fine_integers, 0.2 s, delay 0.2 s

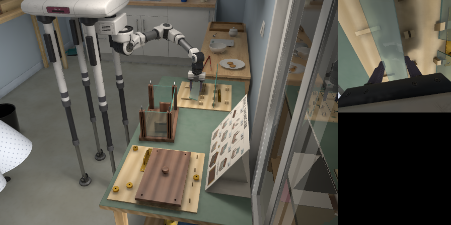R 691 59 53, -3 0 -100, 100 1 -3, 54. Base. Camera 873 -1618 965, -18 82 -55, 98 20 -1
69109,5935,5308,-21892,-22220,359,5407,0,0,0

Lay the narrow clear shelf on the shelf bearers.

68841,5027,14724,-21901,-22225,347,4412,1,-1,0
